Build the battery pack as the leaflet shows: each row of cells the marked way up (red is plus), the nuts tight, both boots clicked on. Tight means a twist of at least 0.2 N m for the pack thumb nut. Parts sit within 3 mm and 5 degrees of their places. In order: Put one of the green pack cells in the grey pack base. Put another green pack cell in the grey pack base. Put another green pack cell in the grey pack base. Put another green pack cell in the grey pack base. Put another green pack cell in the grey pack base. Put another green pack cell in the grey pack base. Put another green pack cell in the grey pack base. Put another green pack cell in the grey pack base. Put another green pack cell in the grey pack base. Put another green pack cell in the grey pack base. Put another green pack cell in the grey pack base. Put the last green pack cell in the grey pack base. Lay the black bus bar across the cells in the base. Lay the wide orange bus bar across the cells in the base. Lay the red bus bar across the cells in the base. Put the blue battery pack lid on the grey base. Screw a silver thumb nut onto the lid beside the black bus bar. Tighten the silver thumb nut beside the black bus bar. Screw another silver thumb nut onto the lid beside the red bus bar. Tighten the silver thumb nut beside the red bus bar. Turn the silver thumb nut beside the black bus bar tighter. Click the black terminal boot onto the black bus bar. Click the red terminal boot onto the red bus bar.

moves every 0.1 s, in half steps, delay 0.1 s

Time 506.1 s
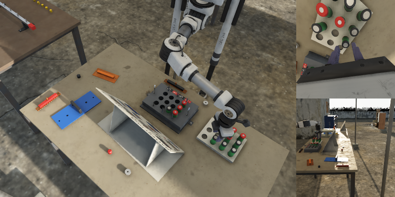C554 R589735370500600499509499400038e532668441

R500532500
R500534500
R500530500
R500520500
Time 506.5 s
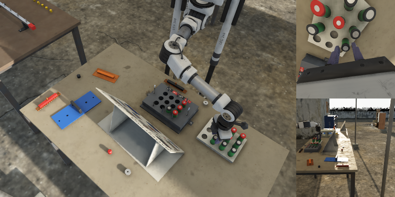C554 R589742370500600499509499400038e532672440

R500510500
hold
hold
R500500500500500500462
hold
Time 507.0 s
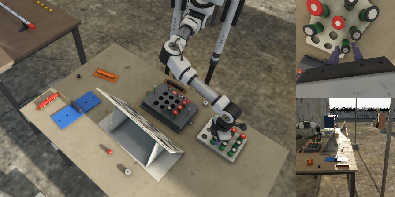C554 R589743370500600499509499400038e532672440

hold
hold
hold
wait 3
R500472500
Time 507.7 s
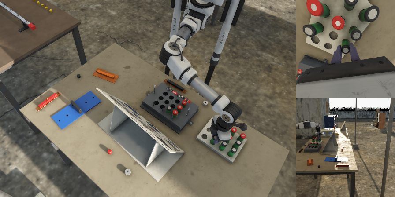C554 R589743370500600499509499400025e532672440

R498440503
R490408510
R477398523
R458400539
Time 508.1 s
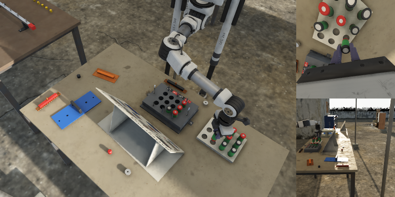C554 R588730372500600499509499400025e531667441

R444414556
R432434570
R425450577
R420466584
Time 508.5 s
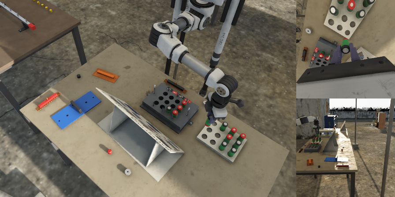C554 R575713385500600498509498400025e516655456

R416476586
R415488587
R415500587
R419518585503500499500
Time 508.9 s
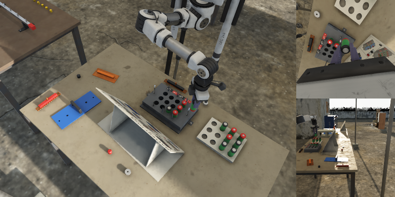C554 R558710402500600498509498400025e501653474

R423536580
R433564568
R449584552
R471586531
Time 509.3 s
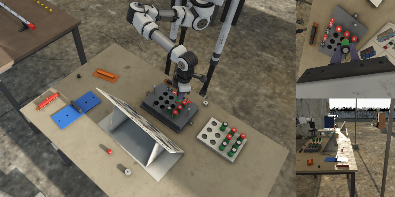C554 R544721416500600499509499400025e492659491

R487570515
R497540505
hold
R500502500
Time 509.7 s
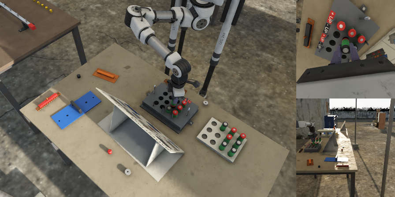C554 R542731418500600499509499400025e490663492

hold
hold
R500502500
R502506501
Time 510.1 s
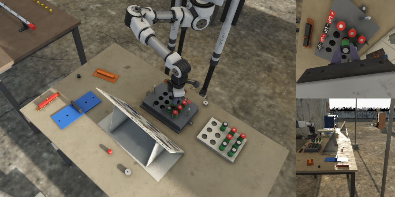C554 R542731418500600499509499400025e490663492

R502510501
R500510500
R500510500
R500510500
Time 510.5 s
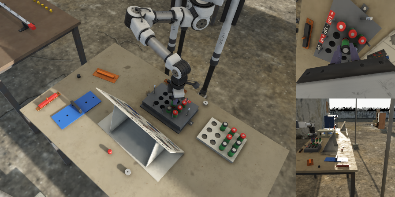C554 R542733418500600500509500400025e490664492

R500512500
R500512500
R500510500
R500510500
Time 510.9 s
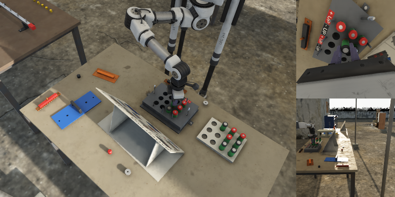C554 R542736418500600500509500400025e490665492

R500510500
R500510500
R500510500
R500510500
